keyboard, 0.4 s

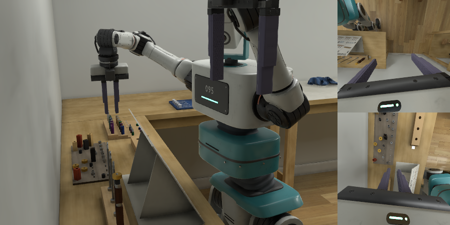R -215 363 1370, -2 99 12, 98 0 21, 25. L 116 126 660, 0 100 0, 42 0 -91, 128. Base. Camera 635, -1 27 96, 100 2 0

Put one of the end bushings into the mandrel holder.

R> a35 f51 w71 i2 q19 j1
